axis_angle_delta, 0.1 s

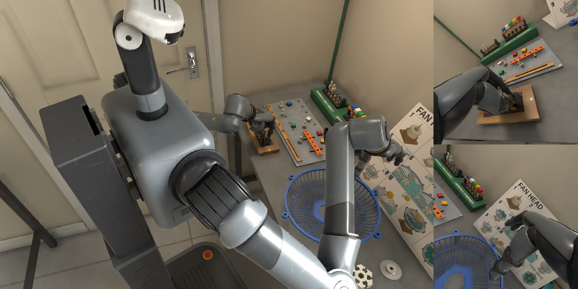R 560 -233 194, 0 0 -100, 100 0 0, 96, tips 17 -13 122, 29 106 123, 6 107 125, -18 107 121. L 476 147 50, 7 -1 -100, -100 -5 -7, 0, tips 17 -35 124, 25 -59 125, 6 -44 67, -13 -41 60. Base. Camera -68 -530 897, 31 62 -72, 86 -51 -7

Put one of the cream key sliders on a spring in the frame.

right position: 0.0 0.0 0.0
left position: 0.0 0.0 -0.3; gripper: 0.0; thumb: 0.2 -0.7 -0.2; index: -0.1 0.7 -0.2; middle: 0.0 0.0 0.0; ring: 0.0 0.0 0.0
base: 0.0 0.0 0.0
